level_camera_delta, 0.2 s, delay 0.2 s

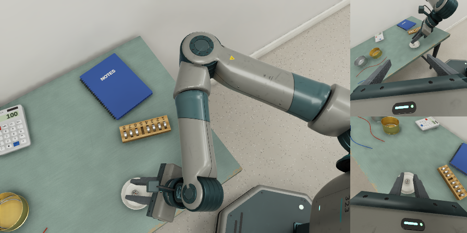R -105 839 154, -65 74 17, 25 0 97, 33. L -107 688 -123, -14 60 79, 99 9 10, 128. Camera 896, 1 91 41, 100 -1 0

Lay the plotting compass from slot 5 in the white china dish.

R529423492506500523537 L501500500500500500500
